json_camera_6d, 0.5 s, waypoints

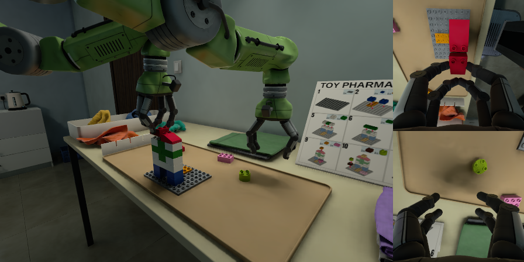R 214 54 551, 3 97 24, -84 -11 53, 70, tips 18 -43 147, 18 43 147, -18 43 146, -18 -42 147. L -115 -12 538, -7 94 33, -70 19 -69, 24, tips 18 19 145, 18 -22 146, -18 -4 146, -18 5 146. Base. Camera 1031, -3 -97 -24
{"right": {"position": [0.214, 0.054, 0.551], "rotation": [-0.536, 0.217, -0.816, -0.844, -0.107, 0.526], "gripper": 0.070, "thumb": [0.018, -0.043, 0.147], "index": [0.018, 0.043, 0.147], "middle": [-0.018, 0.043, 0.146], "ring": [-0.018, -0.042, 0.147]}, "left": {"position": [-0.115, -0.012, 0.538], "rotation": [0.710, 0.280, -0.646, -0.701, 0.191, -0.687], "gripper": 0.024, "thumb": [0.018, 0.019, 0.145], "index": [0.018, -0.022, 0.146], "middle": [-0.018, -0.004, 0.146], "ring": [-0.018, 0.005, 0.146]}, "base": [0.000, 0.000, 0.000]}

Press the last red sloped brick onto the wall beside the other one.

{"right": {"position": [0.213, 0.054, 0.551], "rotation": [-0.536, 0.217, -0.816, -0.844, -0.107, 0.526], "gripper": 0.070, "thumb": [0.018, -0.043, 0.147], "index": [0.018, 0.044, 0.147], "middle": [-0.018, 0.043, 0.146], "ring": [-0.018, -0.043, 0.147]}, "left": {"position": [-0.115, -0.010, 0.538], "rotation": [0.709, 0.279, -0.647, -0.701, 0.191, -0.687], "gripper": 0.010, "thumb": [0.018, -0.014, 0.127], "index": [0.016, 0.024, 0.117], "middle": [-0.018, 0.039, 0.109], "ring": [-0.018, -0.038, 0.109]}, "base": [0.000, 0.000, 0.000]}
